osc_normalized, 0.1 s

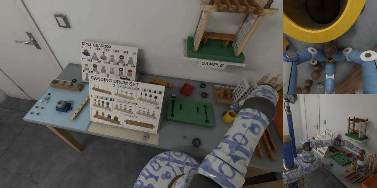R 585 -359 -1, 1 0 -100, 100 -5 1, 16, tips 0 -16 132, 14 8 132, -13 8 132. Base. Camera 14 167 780, 61 13 -78, 20 -98 0

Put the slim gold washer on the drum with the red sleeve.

[0.002, 0.000, 0.055, 0.000, 0.000, 0.000, 1.00, 0.000, 0.000, 0.000, 0.000, 0.000, 0.000, 0.000, 0.000, 0.000, 0.000, 0.000, 0.000]
